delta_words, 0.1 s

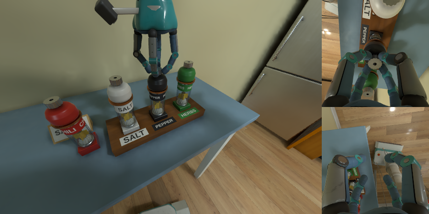R 355 1 222, 0 100 -1, -40 -1 -91, 49, tips 0 -31 123, 32 0 123, 0 32 123, -32 0 123. L -11 106 261, 1 100 0, -100 1 10, 22, tips 0 17 124, 18 0 124, 0 -19 124, -17 0 124. Base. Head -13 42. Camera 1126, 0 67 74, 100 0 0

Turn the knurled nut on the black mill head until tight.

R right 0 open 1t500500500i500500500m500500500r500500500 L right 0 cw 25 close 16t500493496i489500494m500513493r513500493 B500500500 E500499
